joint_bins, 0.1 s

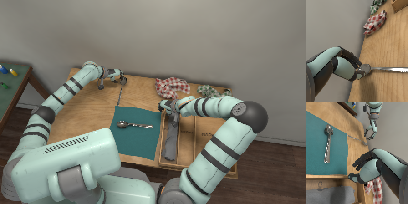R joints 129 61 -146 117 52 1 56, 470 -168 107, 0 0 -100, 57 82 0, 20, tips 13 23 104, 17 56 106, 3 55 105. L joints 60 34 -38 69 87 -61 -5, 650 105 59, 11 -13 -99, -64 75 -17, 16, tips 13 -25 104, 18 -54 105, 3 -54 105. Torso joints 221. Base. Camera 52 -138 985, 47 3 -88, 14 -99 3

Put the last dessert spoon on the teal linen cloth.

128 128 128 128 128 128 128 63 128 128 128 128 128 128 128 128 128 131 124 129 118 135 125 116 53 128 128 128 128 128 128 128 128 128 128 128 128 128
